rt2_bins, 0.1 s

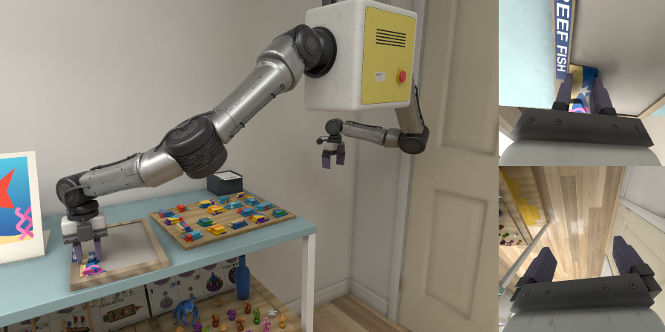R 338 -356 940, 0 0 -100, 0 -100 0, 94. L 275 725 892, 0 0 -100, -23 -97 0, 30. Base. Camera -565 893 1287, 75 -62 -23, -64 -77 -2

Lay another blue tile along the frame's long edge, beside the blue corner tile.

0 128 128 128 128 128 128 0 128 128 128 128 128 128 132 128 128 128
